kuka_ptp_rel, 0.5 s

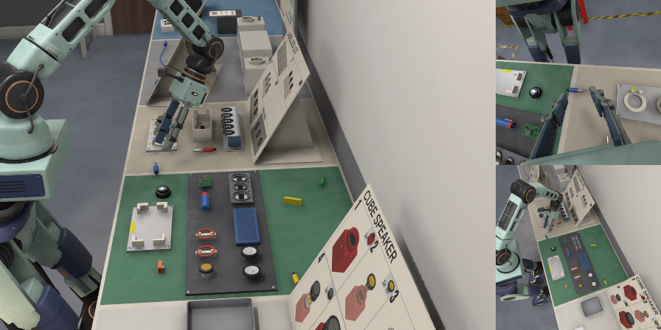R joints -34 48 5 91 1 73 16, 332 263 75, -47 -26 -85, -39 92 -7, 53. Torso joints 369. Base. Camera 466 -1456 894, 5 88 -47, 100 -6 -2

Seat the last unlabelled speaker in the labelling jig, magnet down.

PTP_REL {A1 9.65, A2 11.79, A3 -2.51, A4 -7.36, A5 -5.98, A6 16.30, A7 -15.02}
